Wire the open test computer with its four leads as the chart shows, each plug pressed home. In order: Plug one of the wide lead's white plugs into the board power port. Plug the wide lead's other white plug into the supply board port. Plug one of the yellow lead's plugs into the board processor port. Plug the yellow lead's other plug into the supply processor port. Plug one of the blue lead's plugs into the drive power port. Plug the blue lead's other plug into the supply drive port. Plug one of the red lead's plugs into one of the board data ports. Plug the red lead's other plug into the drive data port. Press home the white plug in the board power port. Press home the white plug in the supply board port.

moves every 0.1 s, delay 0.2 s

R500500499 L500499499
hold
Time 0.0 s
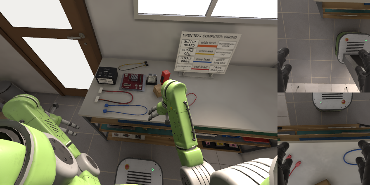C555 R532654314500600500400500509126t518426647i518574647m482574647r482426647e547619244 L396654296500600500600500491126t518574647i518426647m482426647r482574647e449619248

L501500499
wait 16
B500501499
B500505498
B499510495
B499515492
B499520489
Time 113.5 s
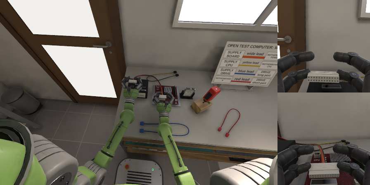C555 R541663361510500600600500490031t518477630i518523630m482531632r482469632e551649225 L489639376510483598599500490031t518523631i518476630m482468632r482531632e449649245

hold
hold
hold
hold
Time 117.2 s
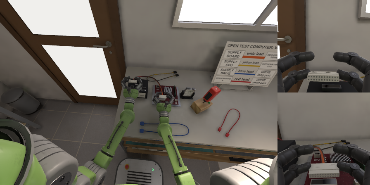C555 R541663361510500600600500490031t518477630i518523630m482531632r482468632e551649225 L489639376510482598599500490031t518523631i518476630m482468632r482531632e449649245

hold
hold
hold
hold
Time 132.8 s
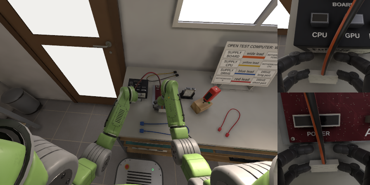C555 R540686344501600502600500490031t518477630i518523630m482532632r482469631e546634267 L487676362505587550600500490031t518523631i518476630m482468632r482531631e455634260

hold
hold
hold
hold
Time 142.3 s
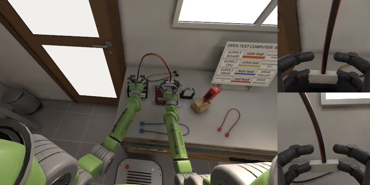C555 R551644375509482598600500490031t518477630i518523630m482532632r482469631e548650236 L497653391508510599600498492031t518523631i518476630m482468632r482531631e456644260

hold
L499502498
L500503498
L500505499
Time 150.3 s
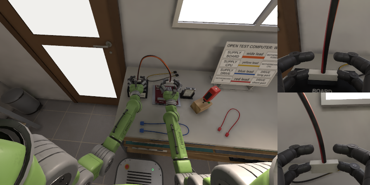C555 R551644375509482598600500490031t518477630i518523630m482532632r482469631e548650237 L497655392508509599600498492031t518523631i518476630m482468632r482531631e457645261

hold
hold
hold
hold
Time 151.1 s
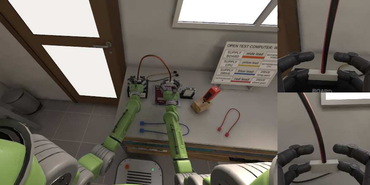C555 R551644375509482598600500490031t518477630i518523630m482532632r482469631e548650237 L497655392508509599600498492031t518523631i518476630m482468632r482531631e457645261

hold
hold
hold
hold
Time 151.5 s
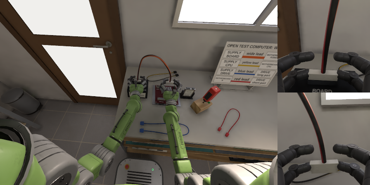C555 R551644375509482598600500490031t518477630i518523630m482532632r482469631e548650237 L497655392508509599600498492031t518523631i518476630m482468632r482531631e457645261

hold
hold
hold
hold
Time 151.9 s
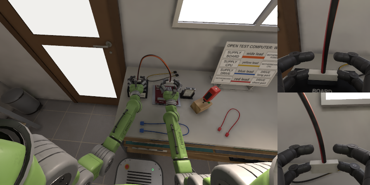C555 R551644375509482598600500490031t518477630i518523630m482532632r482469631e548650237 L497655392508509599600498492031t518523631i518476630m482468632r482531631e457645261

hold
hold
hold
hold
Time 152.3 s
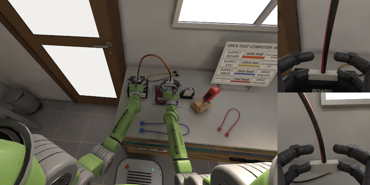C555 R551644375509482598600500490031t518477630i518523630m482532632r482469631e548650237 L497655392508509599600498492031t518523631i518476630m482468632r482531631e457645261

L499507498t500505500i500495501m500531483r500470484
L500501498t500510502i500489504m500528488r500473489
L500500499t500512507i500485510m500526498r500475499
L500500498t500511509m500526500r500476502
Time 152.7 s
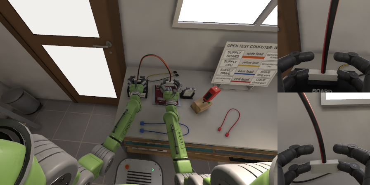C555 R551644375509482598600500490031t518477630i518523630m482532632r482469631e548650237 L497655392508509599600498492033t518524631i518475630m482468632r482531631e457644261

Lm500525501r500478503
Lm500524499r500480500
R498503496 L499500498m500523498r500481499
R495507491 L499498492t500501500m500521496r500483498
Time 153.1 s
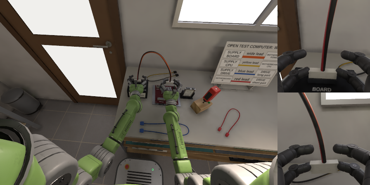C555 R551644375509482598600500490031t518477630i518523630m482532632r482469631e548650237 L497655390508510599600498492062t518539640i518461640m482467639r482531639e456644260

R490512480 L498495479m500520496r500484498
R485514470499500501500 L495492466m500518495r500485497
R482516461495501501500 L484491463m500517494r500487496
R481517460491501502500 L473494469m500503497r500498497
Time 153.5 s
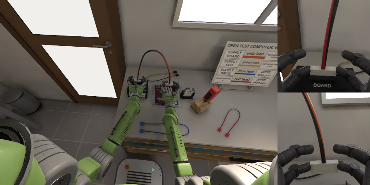C555 R549647370509483598600500490031t518477630i518523630m482532632r482469631e548650232 L496654386508511599600498492063t518540641i518460640m482467643r482532643e454644255

R483522472487500502500 L468499482t500499500m500483502r500515500
R487526488486500502500 L471503493m500479503r500518501
R492526505489500502500 L478504500m500484502r500514501
R498524515494500501500 L486503501500500500500m500491500r500508500
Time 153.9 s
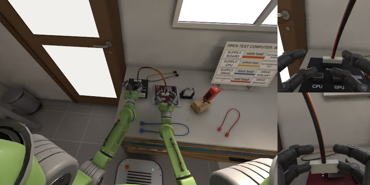C555 R542655358511495599599501489031t518477630i518523630m482532632r482469631e552648222 L487652375508510599600498492063t518540640i518460640m482477639r482525640e448644245

R501516515 L494502500
R501509509 Lr500502500
R500503502
L500498498
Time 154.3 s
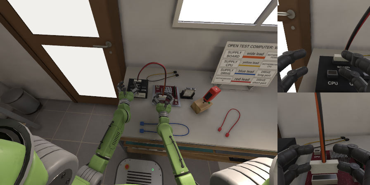C555 R540664360511505599599501489031t518477630i518523630m482532632r482469631e552648224 L481654374508511599600498492063t518539640i518460640m482461641r482539640e447643240

hold
hold
hold
hold
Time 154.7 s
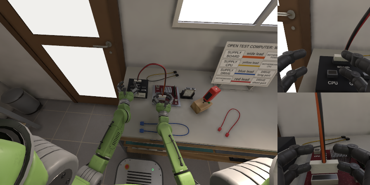C555 R540665362511505599599501489031t518477630i518523630m482532632r482469631e551649226 L481653375508510599600498492062t518539640i518460640m482460640r482539640e447643241

hold
R500499499
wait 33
R501502499502500500500
R500505499503500500500
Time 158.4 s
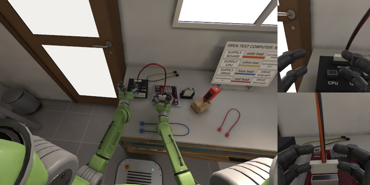C555 R540665362511505599599501489031t518477630i518523630m482532632r482469631e551649226 L481654375508510599600498492062t518539640i518460640m482460640r482539640e447643241

R500508499503499500500
R499508499
R500506499501500500500
R500504499
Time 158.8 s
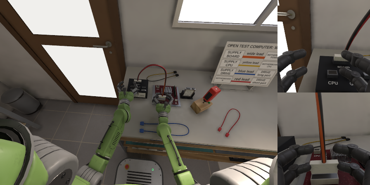C555 R540667362510502599599502490031t518477630i518523630m482532632r482469631e551649226 L481653375508510599600498492062t518539640i518460640m482460640r482539640e447643241

R500503499
R500503499
R500502499
R500502499
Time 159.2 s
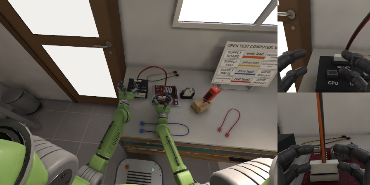C555 R540670362510501599599502489031t518477630i518523630m482532632r482469631e551649227 L481654375508510599600498492062t518539640i518460640m482460640r482539640e447643241

R500502498
hold
R500501497
R500501497
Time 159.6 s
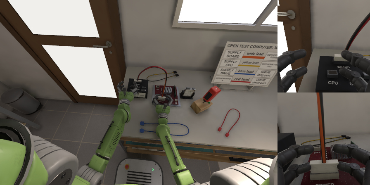C555 R540670362510501599599502490031t518477630i518523630m482532632r482469631e551649227 L481653375508510599600498492062t518539640i518460640m482460640r482539640e447643241

R500501497
hold
R500503498
R500504498
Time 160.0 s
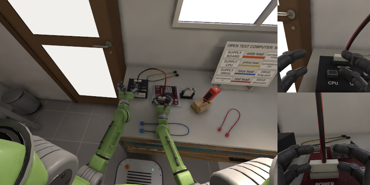C555 R540670361510501599599502490031t518477630i518523630m482532632r482469631e551649226 L481654375508510599600498492062t518539640i518460640m482460640r482539640e447643241

R500506498
R500508498
R500511498
R500512498
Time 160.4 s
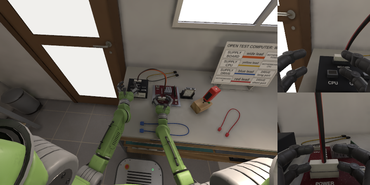C555 R540671361510501599599502490031t518477630i518523630m482532632r482469631e551649227 L481653375508510599600498492062t518539640i518460640m482460640r482539640e447643241

R500514498
R500515498
hold
hold
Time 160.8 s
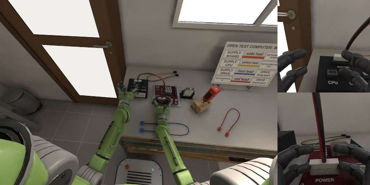C555 R540672362510500599599502490031t518477630i518523630m482532632r482469631e551649228 L481653375508510599600498492062t518539640i518460640m482460640r482539640e447643242

R501513498
hold
hold
hold
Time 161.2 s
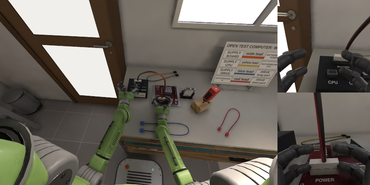C555 R540673362510500599599502490031t518477630i518523630m482532632r482469631e551649229 L481653375508510599600498492062t518539640i518460640m482460640r482539640e447643242

hold
R500513498
hold
hold
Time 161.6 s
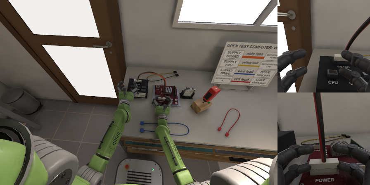C555 R540673362510500599599502490031t518477630i518523630m482532632r482469631e551649229 L481653375508510599600498492062t518539640i518460640m482460640r482539640e448643242

hold
hold
hold
hold
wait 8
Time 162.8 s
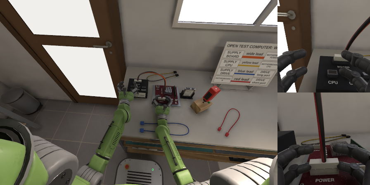C555 R540673362511500599599502489031t518477630i518523630m482532632r482469631e551649229 L481653375508510599600498492062t518539640i518460640m482460640r482539640e447643242

hold
hold
hold
hold
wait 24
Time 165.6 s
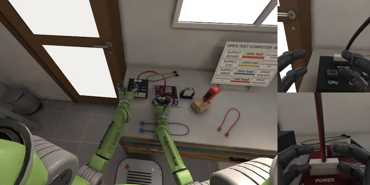C555 R540673362511500599599502489031t518477630i518523630m482532632r482469631e551649229 L481653375508510599600498492062t518539640i518460640m482460640r482539640e447643242

hold
hold
hold
hold
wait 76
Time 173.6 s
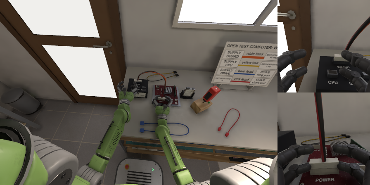C555 R540673362511500599599502489031t518477630i518523630m482532632r482469631e551649229 L481653375508510599600498492062t518539640i518460640m482460640r482539640e447643242

hold
hold
hold
hold
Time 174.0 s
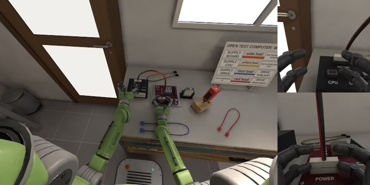C555 R540673362511500599599501489031t518477630i518523630m482531632r482469631e551649229 L481653375508510599600498492062t518539640i518460640m482460640r482539640e448643242

hold
hold
hold
hold
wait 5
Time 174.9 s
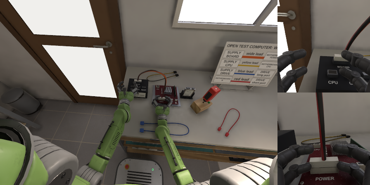C555 R540673362511500599599501489031t518477630i518523630m482531632r482469631e551649229 L481653375508510599600498492062t518539640i518460640m482460640r482539640e448643242

hold
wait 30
R501505500t500491501i500509501m500473485r500527486 Lt500504506i500496506m500496506r500504506
R501499501t500487507i500515509m500474496r500525497 Lt500506506i500495506m500495506r500506506
R501498501t500486510i500514510m500476500r500524501
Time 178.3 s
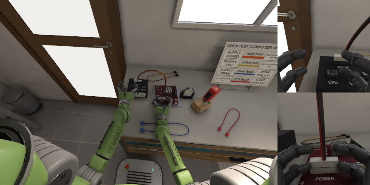C555 R540673362511500599599501489031t518477630i518523630m482531632r482469631e551649229 L481653375508510599600498492062t518539640i518460640m482460640r482539640e448643242

Rm500477502r500523503
Rm500480501r500521501
R500499505m500482499r500519499 L500500501
R500499501t500498501m500485498r500517498 L497496504e500501500
